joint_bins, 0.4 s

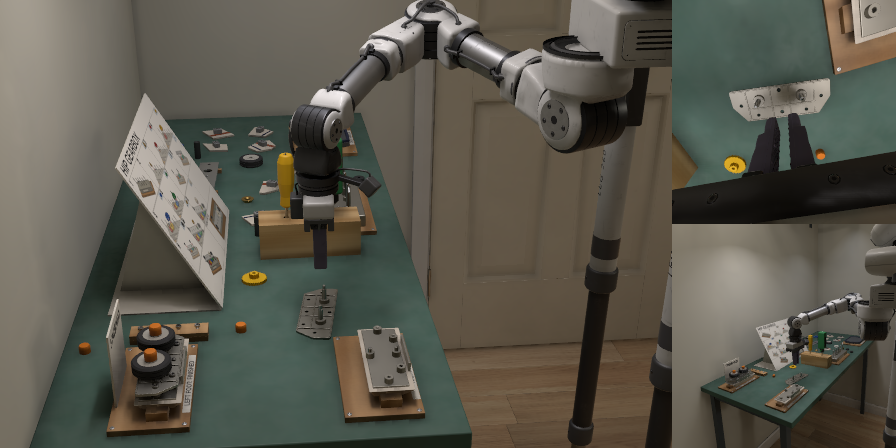R joints 65 102 -99 123 95 -76 60, 640 -32 108, -1 0 -100, 6 100 0, 11. Torso joints 667. Base. Camera 713 1332 781, -7 -91 -41, -100 8 -1

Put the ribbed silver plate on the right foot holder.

130 121 118 129 116 134 141 186 128 128 128 128
